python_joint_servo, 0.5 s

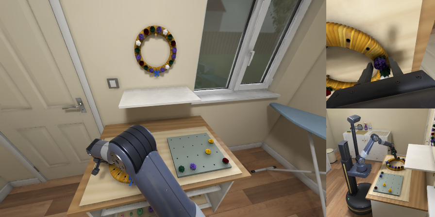R joints -46 48 71 -19 49 56, 504 383 63, 34 0 -94, -1 100 0, 47. Torso joints 420. Base. Head -10 30. Camera 30 139 691, 85 -15 -50, -17 -98 0
arm.servo_j([-0.803, 0.835, 1.237, -0.329, 0.849, 0.985])
arm.gripper.move(0.047)
torso.move(0.420)
base.move(0.000, 0.000, 0.000)
head.move(-0.175, 0.524)

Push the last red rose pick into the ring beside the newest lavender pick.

arm.servo_j([-0.798, 0.796, 1.233, -0.313, 0.889, 0.959])
